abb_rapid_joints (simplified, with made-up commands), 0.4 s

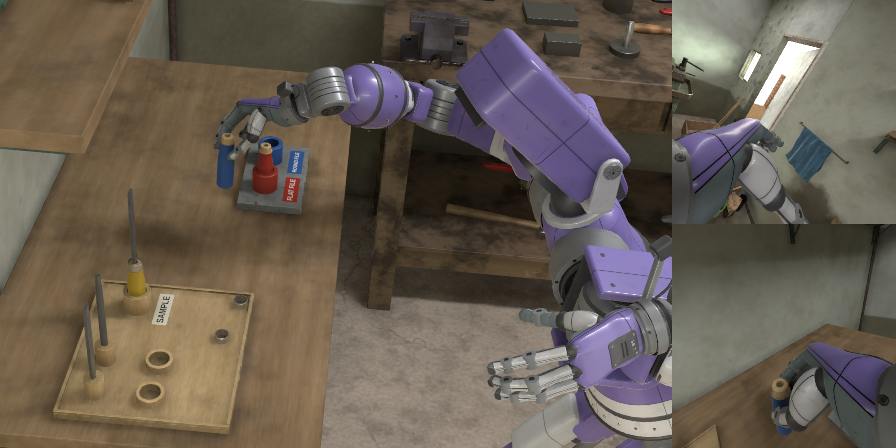R joints 87 61 -44 106 -140 79 -73, 626 -328 227, 56 35 -75, 52 -85 -1, 22, tips 14 26 124, 23 63 125, 6 63 125, -10 43 55. L joints 123 147 -36 141 112 -56 94, 249 380 456, 84 -39 -38, -44 -89 -7, 96, tips 15 12 123, 21 -106 124, 4 -106 125, -13 -107 122. Torso joints 421. Base. Camera 523 1239 1291, -5 -79 -61, -100 2 6
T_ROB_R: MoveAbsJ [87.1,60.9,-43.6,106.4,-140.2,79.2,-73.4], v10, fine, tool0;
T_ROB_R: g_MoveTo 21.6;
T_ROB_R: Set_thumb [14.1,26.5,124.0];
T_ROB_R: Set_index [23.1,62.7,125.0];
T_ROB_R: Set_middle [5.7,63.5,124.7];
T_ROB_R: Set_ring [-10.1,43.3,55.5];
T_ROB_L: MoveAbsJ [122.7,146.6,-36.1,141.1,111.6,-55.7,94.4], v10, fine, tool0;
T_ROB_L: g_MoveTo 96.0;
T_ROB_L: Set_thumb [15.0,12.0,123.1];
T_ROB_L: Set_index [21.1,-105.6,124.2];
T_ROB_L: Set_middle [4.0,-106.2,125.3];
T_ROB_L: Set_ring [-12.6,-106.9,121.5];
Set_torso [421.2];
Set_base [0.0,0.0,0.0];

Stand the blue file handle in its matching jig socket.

T_ROB_R: MoveAbsJ [84.5,70.5,-40.6,104.4,-138.0,78.4,-71.7], v300, fine, tool0;
T_ROB_R: g_MoveTo 6.7;
T_ROB_R: Set_thumb [15.1,42.5,119.9];
T_ROB_R: Set_index [22.0,54.6,122.4];
T_ROB_R: Set_middle [5.5,56.5,122.0];
T_ROB_R: Set_ring [-10.1,43.4,55.4];
T_ROB_L: MoveAbsJ [122.7,146.6,-36.0,141.1,111.6,-55.7,94.4], v10, fine, tool0;
Set_base [0.1,-0.1,0.0];
